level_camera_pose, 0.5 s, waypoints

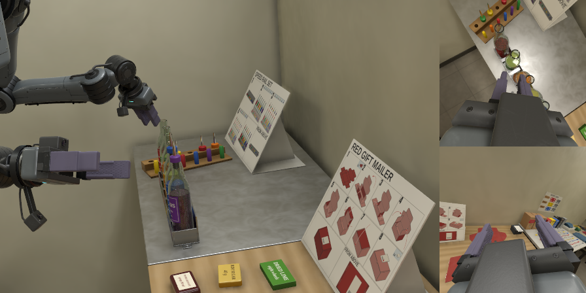R -201 324 911, 96 -3 -27, -26 -47 -85, 94. L -251 515 1820, 26 85 45, 86 1 -50, 26. Base. Camera 788, -3 32 95, 100 9 0
R450581478596497473474453415094 L437629705526585545586501450026 B500500500

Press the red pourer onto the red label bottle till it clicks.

L425637734515585551596501470026
